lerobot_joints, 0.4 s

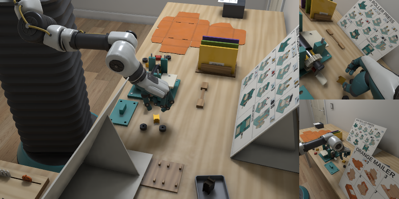R joints 25 38 65 46 -59 -21, 525 -523 59, -1 0 -100, 100 4 0, 29, tips 15 25 124, 24 68 126, 6 69 125, -10 40 66, -22 39 59. Torso joints 428. Base. Camera 522 -1340 720, -2 79 -61, 100 1 -1
{"j1.pos": 24.9, "j2.pos": 37.8, "j3.pos": 64.5, "j4.pos": 46.1, "j5.pos": -59.1, "j6.pos": -20.9, "grip.pos": 30, "thumb_x.pos": 14.6, "thumb_y.pos": 25.0, "thumb_z.pos": 124.1, "index_x.pos": 23.5, "index_y.pos": 68.5, "index_z.pos": 125.7, "middle_x.pos": 6.4, "middle_y.pos": 68.5, "middle_z.pos": 125.3, "ring_x.pos": -10.0, "ring_y.pos": 40.4, "ring_z.pos": 65.9, "little_x.pos": -21.7, "little_y.pos": 39.4, "little_z.pos": 59.2, "t1.pos": 427.5, "forward.pos": 0.0, "left.pos": 0.0, "turn_left.pos": 0.0}

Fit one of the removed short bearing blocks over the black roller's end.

{"j1.pos": 25.7, "j2.pos": 37.2, "j3.pos": 62.1, "j4.pos": 46.3, "j5.pos": -57.7, "j6.pos": -22.6, "grip.pos": 30, "thumb_x.pos": 14.7, "thumb_y.pos": 24.6, "thumb_z.pos": 124.1, "index_x.pos": 23.5, "index_y.pos": 68.5, "index_z.pos": 125.7, "middle_x.pos": 6.4, "middle_y.pos": 68.7, "middle_z.pos": 125.4, "ring_x.pos": -10.0, "ring_y.pos": 40.4, "ring_z.pos": 65.9, "little_x.pos": -21.5, "little_y.pos": 39.4, "little_z.pos": 59.3, "t1.pos": 427.6, "forward.pos": 0.1, "left.pos": -0.2, "turn_left.pos": 0.0}
